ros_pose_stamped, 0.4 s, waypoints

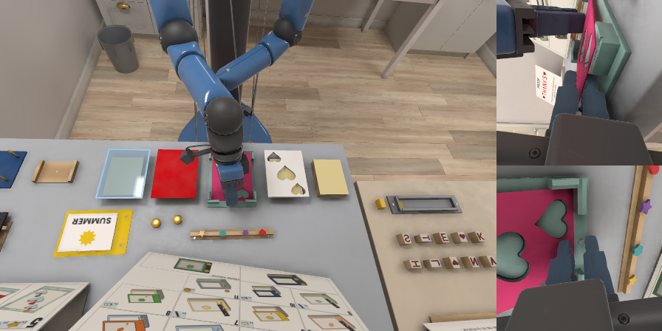R 649 -1 885, 42 9 -90, 89 18 43, 14. L 510 0 882, 97 24 -11, -11 0 -99, 8. Base. Camera 869 -24 1459, -47 11 -87, 4 99 10
right_pose: {position: {x: 0.6486, y: -0.0011, z: 0.8847}, orientation: {x: 0.617, y: 0.756, z: 0.169, w: 0.138}}
right_gripper: {position: 0.0140}
left_pose: {position: {x: 0.5104, y: 0.0004, z: 0.8825}, orientation: {x: -0.579, y: 0.468, z: -0.404, w: 0.531}}
left_gripper: {position: 0.0081}
base: {forward: 0.0000, left: 0.0000, turn_left: 0.000}

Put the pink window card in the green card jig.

right_pose: {position: {x: 0.6488, y: -0.0014, z: 0.8823}, orientation: {x: 0.614, y: 0.760, z: 0.168, w: 0.135}}
right_gripper: {position: 0.0142}
left_pose: {position: {x: 0.4962, y: 0.0012, z: 0.8841}, orientation: {x: -0.616, y: 0.516, z: -0.348, w: 0.483}}
left_gripper: {position: 0.0091}
base: {forward: -0.0001, left: 0.0002, turn_left: 0.000}
